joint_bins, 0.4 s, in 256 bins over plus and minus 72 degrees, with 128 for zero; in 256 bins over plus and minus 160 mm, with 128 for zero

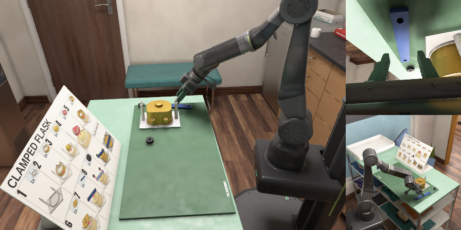R joints 11 18 101 19 28 -30, 533 -124 59, 57 4 -82, -7 100 0, 50. Torso joints 329. Base. Camera 353 864 652, 17 -81 -56, -98 -19 -2

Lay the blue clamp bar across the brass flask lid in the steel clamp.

127 136 127 132 121 124 116 128 128 128 128
